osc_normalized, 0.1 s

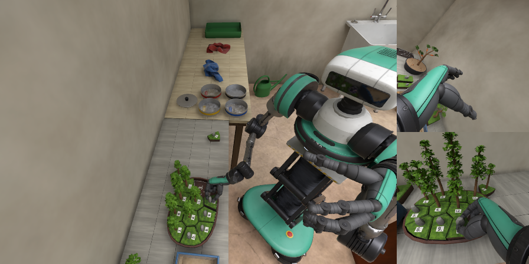R 527 -165 68, 58 28 -77, 44 -90 0, 6, tips 16 32 124, 16 60 125, 7 45 63, -10 43 55, -22 42 50. L 524 131 681, 61 -79 -2, -79 -60 -13, 96, tips 15 12 123, 21 -106 124, 4 -106 125, -13 -107 122, -28 -104 102. Base. Camera 763 171 1001, -34 -58 -74, -83 56 -5

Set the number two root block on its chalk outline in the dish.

[0.006, -0.001, -0.012, 0.000, 0.000, 0.000, 1.00, 0.000, 0.000, 0.000, 0.000, 0.000, 0.000, 0.000, 0.000, 0.000, 0.000, 0.000, 0.000, 0.000, 0.000, 0.000, 0.000, 0.000, 0.000, 0.000, 0.000, 0.000, -1.00, 0.000, 0.000, 0.000, 0.000, 0.000, 0.000, 0.000, 0.000, 0.000, 0.000, 0.000, 0.000, 0.000, 0.000, 0.000, 0.000, 0.000, 0.000]
